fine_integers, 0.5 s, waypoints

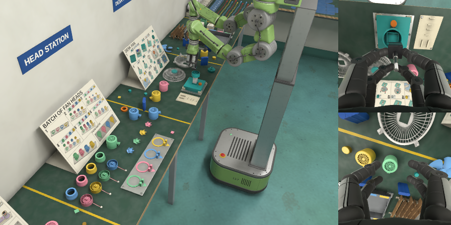R 598 -294 151, 0 0 -100, 95 33 0, 53, tips 18 -35 147, 18 35 147, -18 34 147, -18 -35 147. L 455 105 176, 0 1 -100, -5 100 1, 22, tips 18 20 146, 18 -18 146, -18 -6 145, -18 3 146. Base. Camera -54 1752 1197, 28 -71 -64, -92 -39 3
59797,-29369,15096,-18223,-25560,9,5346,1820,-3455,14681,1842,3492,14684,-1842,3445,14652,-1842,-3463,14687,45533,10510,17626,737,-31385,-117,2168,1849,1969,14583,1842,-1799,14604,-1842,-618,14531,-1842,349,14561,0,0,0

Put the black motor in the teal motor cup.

59879,-29384,15071,-18223,-25559,9,5325,1820,-3477,14684,1842,3455,14707,-1842,3478,14656,-1842,-3496,14691,45289,10085,16185,325,-31357,60,671,1849,-203,13626,1842,1330,12990,-1842,2244,12718,-1842,-2605,12564,-5,18,1
